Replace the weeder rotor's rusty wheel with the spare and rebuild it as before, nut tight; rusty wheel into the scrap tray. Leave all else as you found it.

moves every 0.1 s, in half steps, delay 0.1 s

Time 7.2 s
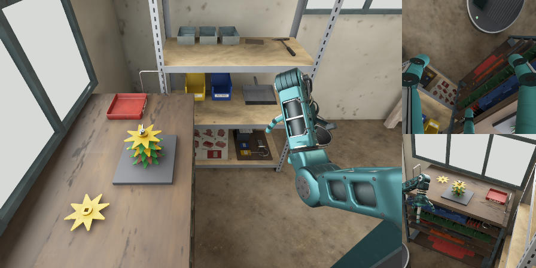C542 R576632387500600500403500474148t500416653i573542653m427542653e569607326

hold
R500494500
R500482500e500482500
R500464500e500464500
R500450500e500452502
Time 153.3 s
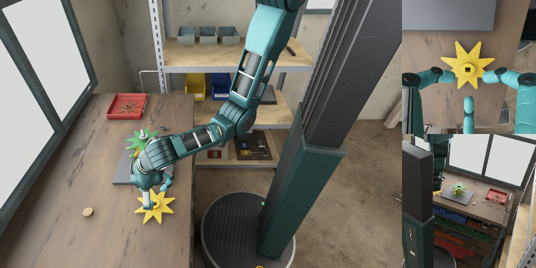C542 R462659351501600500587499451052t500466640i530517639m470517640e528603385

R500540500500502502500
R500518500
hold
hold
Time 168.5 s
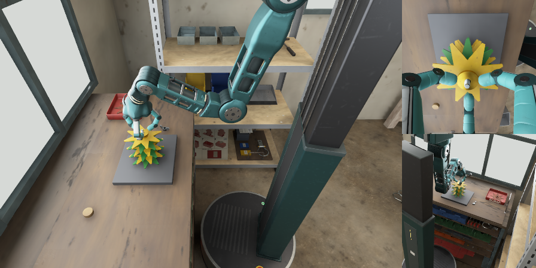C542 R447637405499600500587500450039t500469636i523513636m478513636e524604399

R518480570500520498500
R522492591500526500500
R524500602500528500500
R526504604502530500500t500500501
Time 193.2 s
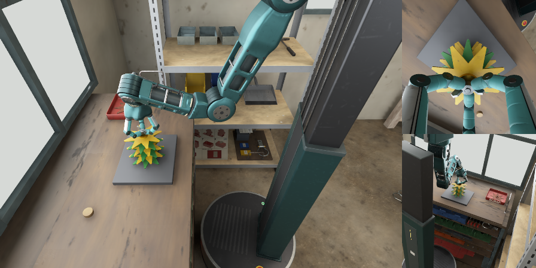C542 R447639406501600500523500403014t500484634i511507635m485509636e514600396

R495498495i481491486
Ri481491486m524487480
Ri480491485
Ri480491485
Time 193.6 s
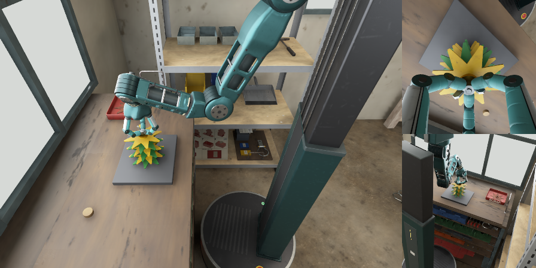C542 R447639406500600499516499401014t500486635i512507636m485509637e512600396

R498500498500500500500i480492485m524487479
Rt500511492i480492485m524487479
Ri480492486m525487479
Ri480492486m525487479
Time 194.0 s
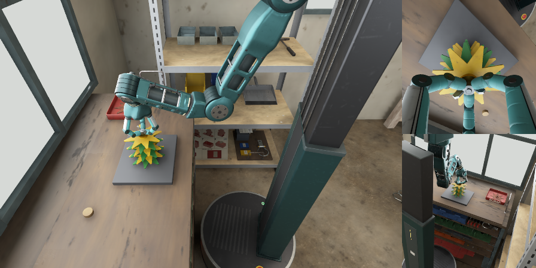C542 R447639406500600499517499401014t500486635i512507636m485509637e513600396

R500500500500500500500i480493486m525487479
Ri480493486m525487479
Ri480493486m525487478
Ri480493486m525487478
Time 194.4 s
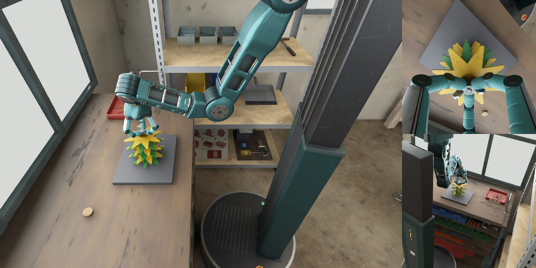C542 R447639406500600499518499402014t500486635i512507636m485509637e513600396

Rt500510492i481492486m524488479
R498500498500504500500t500505497i490497495m513493492
R497498493500508500500t500499500i499500500m501500500
R497498493500508500500i501500500m500500501
R495496493t500498500i501501500m500500499
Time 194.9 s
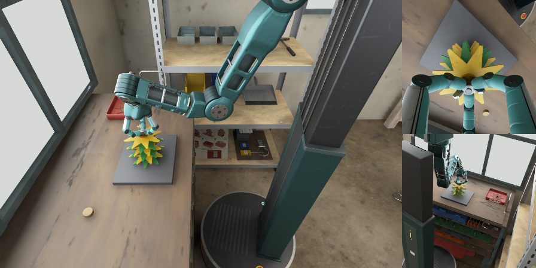C542 R447639406500600499515499401016t500485635i512507637m483510638e512600396

R495490493t500497500i501501499m500500499
R495480493t500496500i502501499m499501499
R497466493500494500500t500491500i509505498m494504498
R497454493500486500500t500486501i515508496m489507498
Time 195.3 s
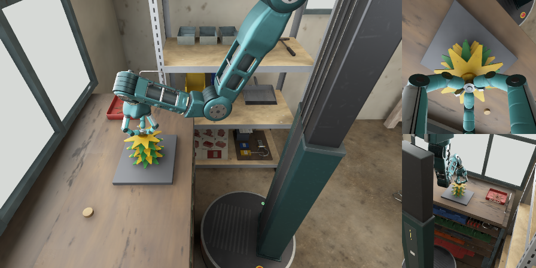C542 R447637406501600499514499401022t500481635i516510639m482510637e512599396

R499454494502478500500t500485506i520511502m486508506
R501466496502470500500t500483514i523513512m485509514
R500474500500464500500t500483515i516509515m485509515
R500476502498462500500t500486511m488507510
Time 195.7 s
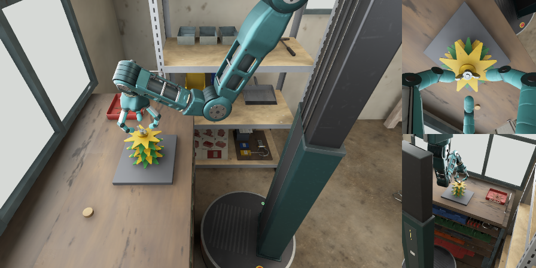C542 R447629405500600500529500404058t500465642i535520641m468518643e511599396

R500474502500462500500t500492504i502501505
R500474502500462500500i500500502
R516470503500466500500
R539466507500470500500t500498500
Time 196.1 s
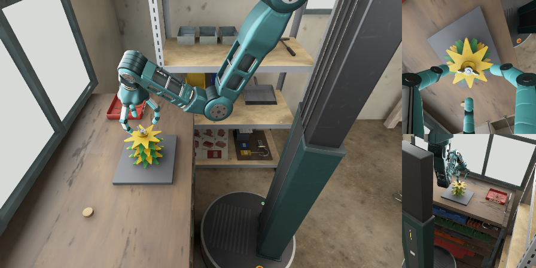C542 R447623405501600500557500418083t500452652i544525652m457525653e512600396

R561466511500480500500
R573468513
R567474512
R547484508
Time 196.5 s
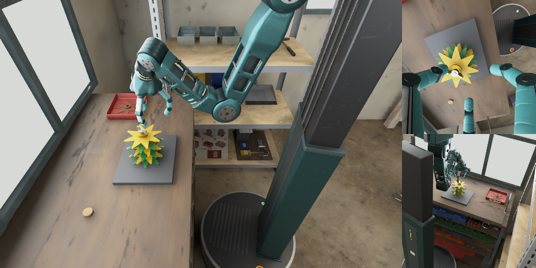C542 R459616407500600500566500425084t500450652i544525652m457525653e519602398

R524492504
hold
hold
hold
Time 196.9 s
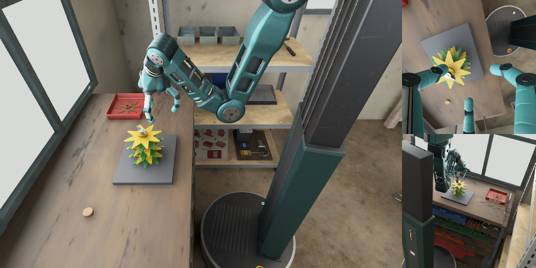C542 R464615408500600500566500425084t500450652i544525652m457525653e522603398

hold
hold
hold
hold
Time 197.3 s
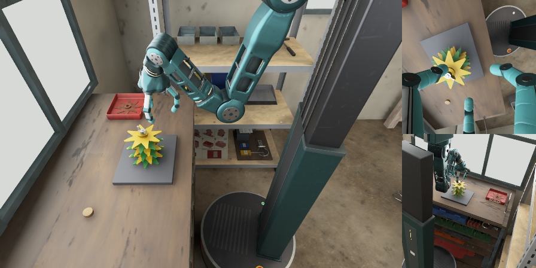C542 R464615408501600500566500424084t500450652i544525652m457525653e522603398

hold
hold
hold
hold
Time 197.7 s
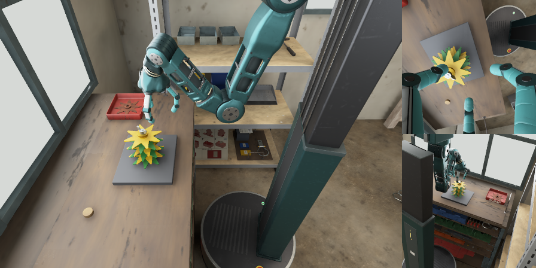C542 R464615408501600500566500425084t500450652i544525652m457525653e522603398

hold
hold
hold
hold
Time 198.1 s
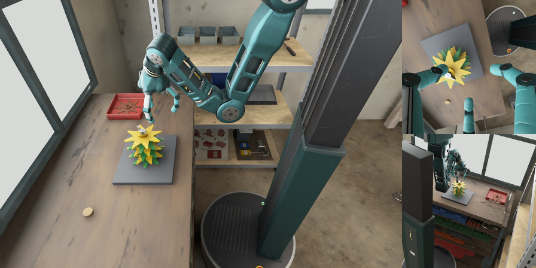C542 R464615408501600500566500425084t500450652i544525652m457525653e522603398

done
